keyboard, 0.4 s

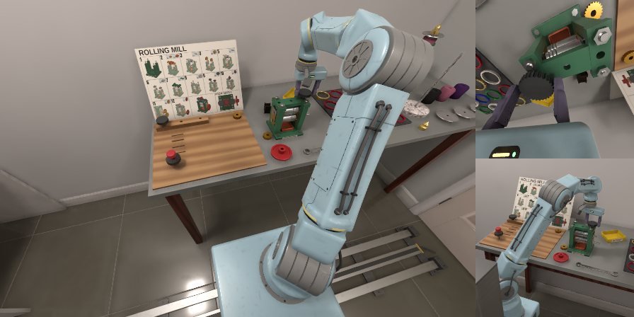R 230 379 633, 0 100 0, -100 0 -7, 57. Base. Camera 556, 0 78 63, 100 0 0

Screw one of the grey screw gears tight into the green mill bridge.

> d11 s18 q45
